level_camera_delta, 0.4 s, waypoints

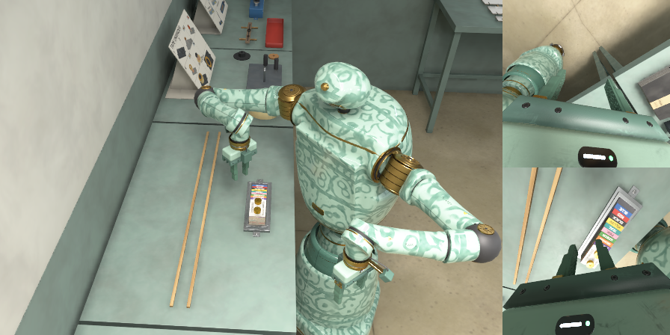R -28 1099 1302, 0 100 -1, 77 0 64, 34. L 269 1089 814, 0 100 0, -80 0 -60, 73. Base. Camera 1251, 1 64 77, 100 -1 0

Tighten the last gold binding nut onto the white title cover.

R490494508501500500500 L500500499 B500500500
